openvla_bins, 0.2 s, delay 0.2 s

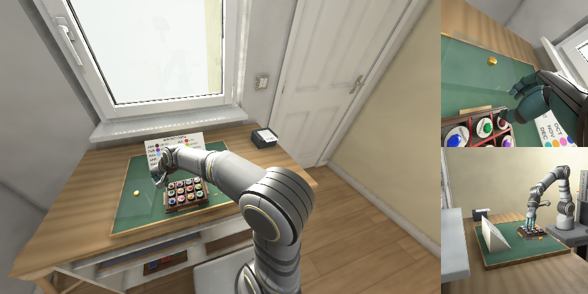R -234 143 592, -2 77 63, -86 -33 38, 31, tips 13 17 105, 18 61 105, 3 61 105. Base. Camera 569, 0 -78 -63

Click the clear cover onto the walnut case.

108 133 122 128 134 133 98 128 128 128 128 128 128 128 128 128 128 128 128
